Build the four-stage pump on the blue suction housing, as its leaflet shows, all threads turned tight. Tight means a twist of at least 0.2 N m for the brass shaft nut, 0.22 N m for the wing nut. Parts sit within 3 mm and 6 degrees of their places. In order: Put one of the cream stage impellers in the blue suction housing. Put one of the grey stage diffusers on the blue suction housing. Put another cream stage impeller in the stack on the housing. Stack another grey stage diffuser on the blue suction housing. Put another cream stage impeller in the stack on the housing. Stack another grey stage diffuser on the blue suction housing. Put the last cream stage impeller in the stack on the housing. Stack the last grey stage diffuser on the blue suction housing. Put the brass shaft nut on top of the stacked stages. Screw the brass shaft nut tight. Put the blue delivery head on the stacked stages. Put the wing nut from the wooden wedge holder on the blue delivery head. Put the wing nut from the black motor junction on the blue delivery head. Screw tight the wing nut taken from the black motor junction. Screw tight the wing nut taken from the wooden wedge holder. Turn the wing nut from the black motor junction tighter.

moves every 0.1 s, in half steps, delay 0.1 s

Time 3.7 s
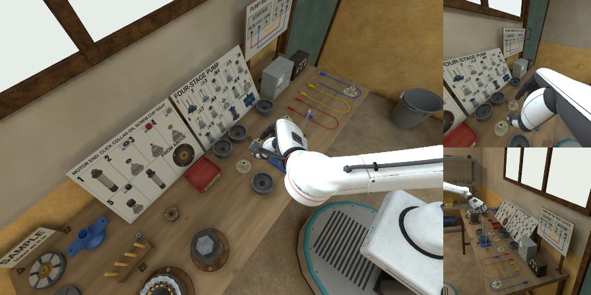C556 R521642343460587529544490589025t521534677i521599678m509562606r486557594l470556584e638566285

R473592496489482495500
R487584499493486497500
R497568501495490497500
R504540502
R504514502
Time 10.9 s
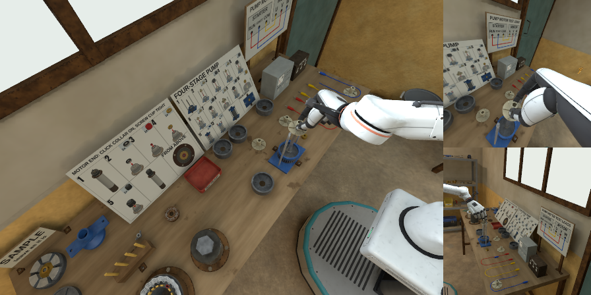C556 R560640364469593518540495592005t521548677i522585678m509563589r486560580l469559572e666562282

R502508501
R503510499
R503512499
R500510500
R500510500
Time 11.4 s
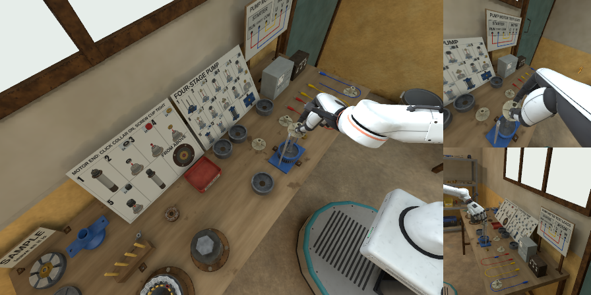C556 R561643363469593518540495592005t521548677i522585678m509563589r486560580l469559572e666562283

R502510501
R502508501
hold
hold
hold
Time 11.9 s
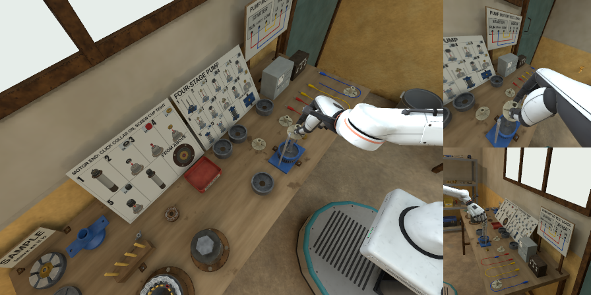C556 R560645364469593518540495592005t521548677i522585678m509563589r486560580l469559572e665562283

R502520501
R502544501
R502568501
R500580500
R500586500
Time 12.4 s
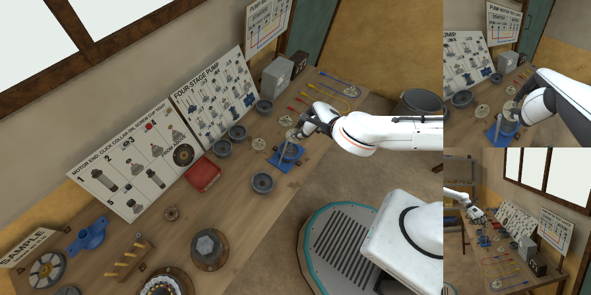C556 R561654363469593518539495592005t521548677i522585678m509563589r486560580l469559572e663562284

R500582500t503519494i503480493m500501500r499501499
R500564500
R500548500
R500536500
R500528500500498500500t503515496i503485495
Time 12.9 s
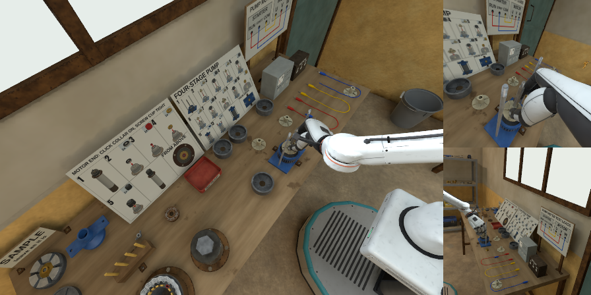C556 R561673364469593519540495592005t521548677i522585678m509564589r485561579l469560572e654563287

Rt501505499i501495499
Rt500499500i500501500
R499498502t499499500i499501500
Rt500498500i500501500
Rt500498500i500502500
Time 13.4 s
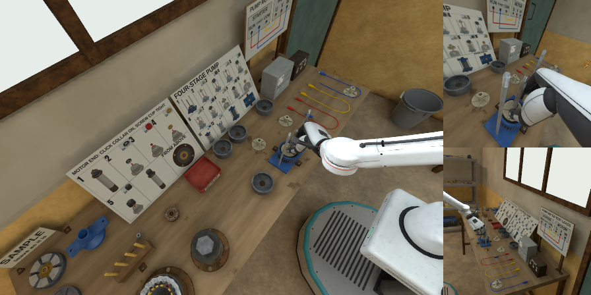C556 R561677363469593518539495592008t521546677i522587679m509564589r485561579l469560572e653563288

Rt500494500i499505500m500499502r500499502l500499502
Rt500492499i499508499m500501505
Rt500494500m500500507r500497509l501497507
Ri500503500m500496508r500498506l501498504
R503494499m499498509l501498508
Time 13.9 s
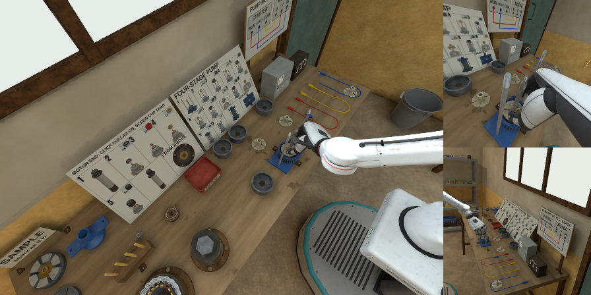C556 R560677364469593518539495592020t521539676i521595678m510564594r486559583l468558575e652563288

R503474499r500500503l501499506
R506454496t501498500i500501500m499502505l501499506
R524442482t501492500i500507500m500500503r500500503
R545440466501498498500t501487500i500512500m500500503r500500503
R554444450503496499500t500483500i500516500r500500503
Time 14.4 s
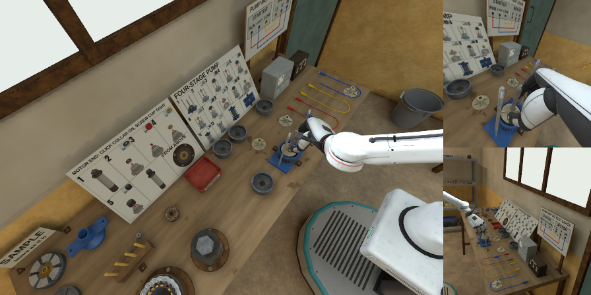C556 R562668362469593518539495592023t521535677i522598678m509562604r486557590l469555584e659562285

R547448438502496496500t500483500i500517500r500500503
R506464430503494495500t500482500i500517500
R459478428503492495500t500483500i500517500
R427494435501494494500
R415500440501494494500
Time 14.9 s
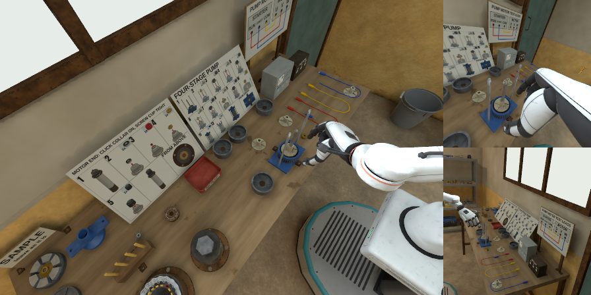C556 R567657346470593521534491593063t521509677i522625679m509562606r486557593l469555585e673563281

R412502443500492496500
R413504446501492498500
R413514446501492498500
R420532449502494496500
R441556461501494498500
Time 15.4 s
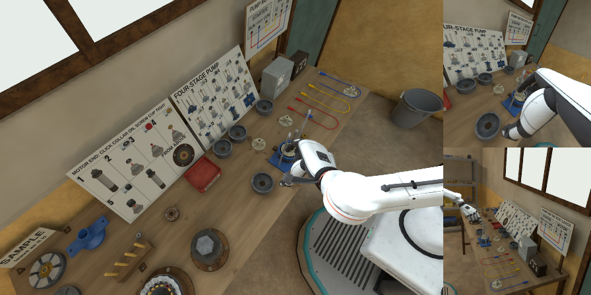C556 R544658330473594521529487595072t521503677i522630679m509562606r486557593l469555585e652563283

R459574474500494500500
R480570486
R494554495
R500528500499498502500
R502510501500498500500
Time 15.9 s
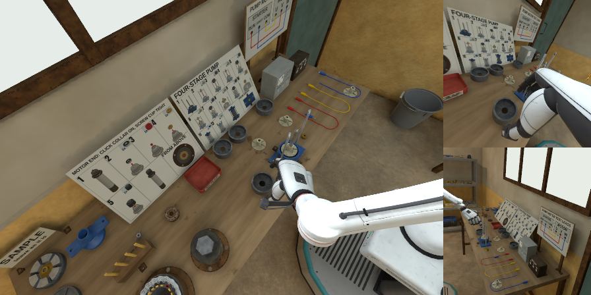C556 R534674324474594522526485595072t521503677i522630679m509562606r486557593l469555585e635567282

hold
hold
R493514514
R482532529
R481546531
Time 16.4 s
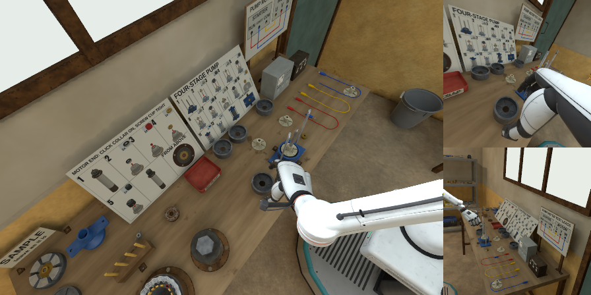C556 R533676325474594522525485596072t521503677i522630679m509562606r486557593l469555585e634567282

R487548523t500502500
R494548513t500507500i500494500
R498542504t500511500i500490500
R502524501t500511500
Rt500510500i500490500
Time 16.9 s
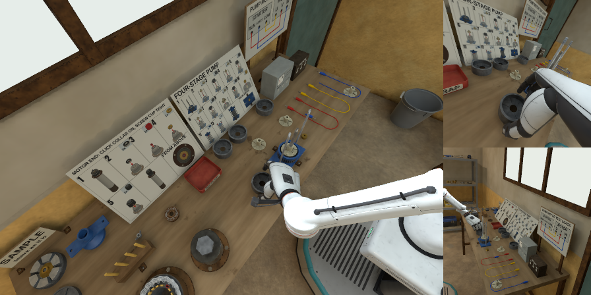C556 R529689330475594521525485596063t522509677i522625679m509562606r486557593l469555585e624572283

Rt500498500i500501500
Rt500509500i500490500m500500497r500500498l501500498
Rt501522498i501478498m500499495r500500496l501501496
Rt501532496i502469496r500500496
Rm500500495r500500496l501501496
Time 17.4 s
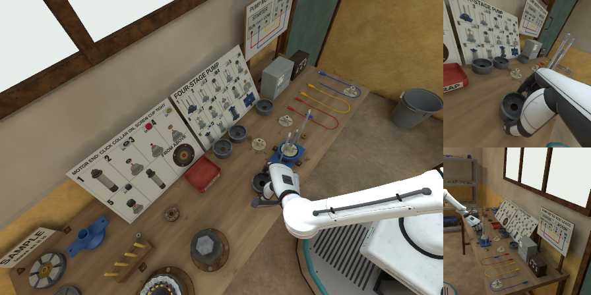C556 R529690330474594521525485596056t522514677i521620678m509562602r486557591l470556582e624572283

Rt502533496i503467496m500500495r500500496l501501496
Rr500501496
Rm500500496r500501496l500501497
Rt501533495m500500496r500501496l500501497
hold
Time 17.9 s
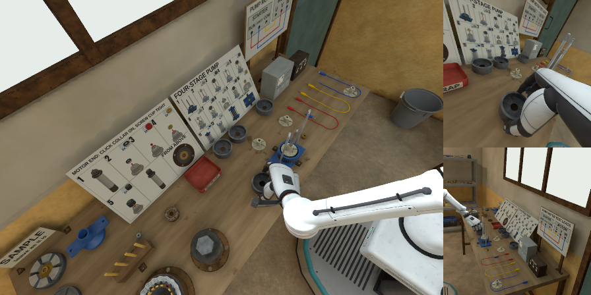C556 R529690330474594521525485596055t522514677i522619678m509562595r486558585l470558577e624572283

R503484499m500500496r500501496l500501497
R503460499
R502428501m500501497r499502498l500501498
R502402501
R504390500m500502499r499502499
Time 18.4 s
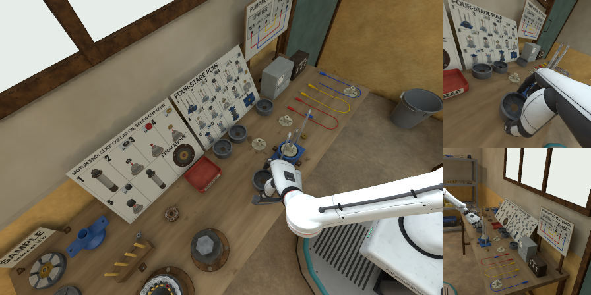C556 R529681330474594521525485596055t521514677i522619678m509562590r486560580l469559573e628570283

R504388500
R503388499
R502390501
R504388502
R508392506
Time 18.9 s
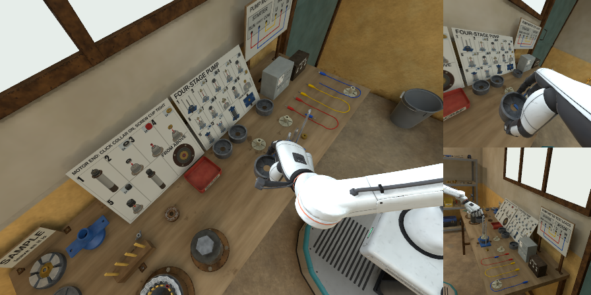C556 R530652330474594521525486596056t520514677i522619678m509564589r485561580l469559573e641565283

R516396514502500501500
R528400529
R545418545502498501500
R559440563500496500500t504533496i502468496
R567462573500496500500
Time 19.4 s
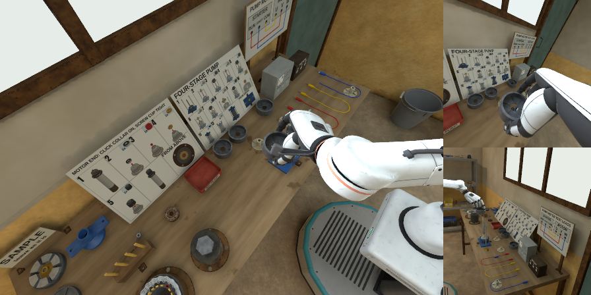C556 R537628337474594521524485596056t520514677i522619678m509564589r485561580l469559573e652563284

R572478578
R573490576502498501500
R574496577502496501500
R567514569
R551546552503498499500
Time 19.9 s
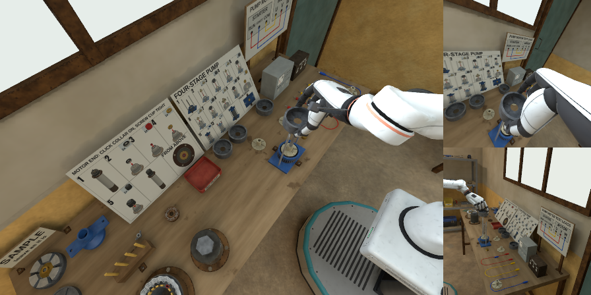C556 R555624358472594519520487597056t522514677i521619678m509564589r485561580l469559573e669562282

R529578531
R510594511
R502602501
R499606497
R499602497
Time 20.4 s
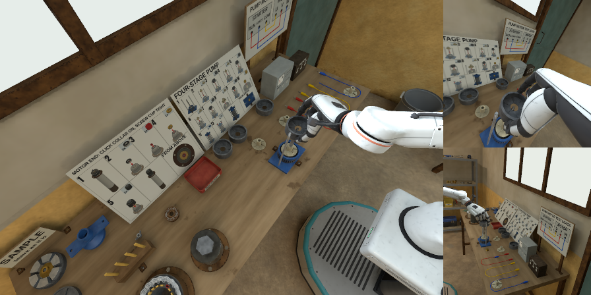C556 R561648364473594519519486597056t522514677i521619678m509564589r485561580l469559573e669562281

R501598498t501534496
R501582498
R501562498
R501536498
R503514499
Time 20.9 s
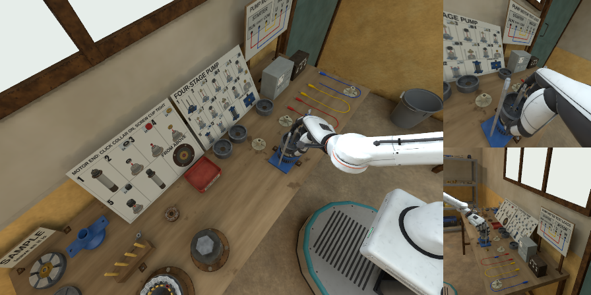C556 R560670364473594520519485597056t521514677i521619678m509564589r485561580l469559573e659562285

R503498499
hold
hold
R502498501499500502500
R502498501498500504500
R504502502
